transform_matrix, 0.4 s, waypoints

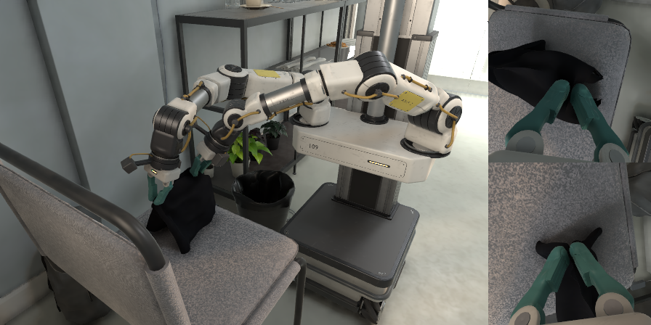R 631 -299 606, 25 -18 -95, 0 -98 18, 2. L 494 -292 617, 28 -50 -82, -95 0 -32, 2. Camera 1052 267 1075, -71 -51 -49, -58 81 -2
right matrix: 0.969 -0.003 0.245 0.631 0.042 -0.983 -0.178 -0.299 0.242 0.183 -0.953 0.606; gripper: 0.002
left matrix: -0.155 -0.949 0.276 0.494 -0.867 -0.004 -0.499 -0.292 0.474 -0.316 -0.822 0.617; gripper: 0.002

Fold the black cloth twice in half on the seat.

right matrix: 0.970 0.000 0.245 0.631 0.064 -0.965 -0.254 -0.221 0.236 0.262 -0.936 0.583; gripper: 0.000
left matrix: -0.153 -0.950 0.271 0.494 -0.868 -0.002 -0.496 -0.212 0.472 -0.312 -0.825 0.593; gripper: 0.000
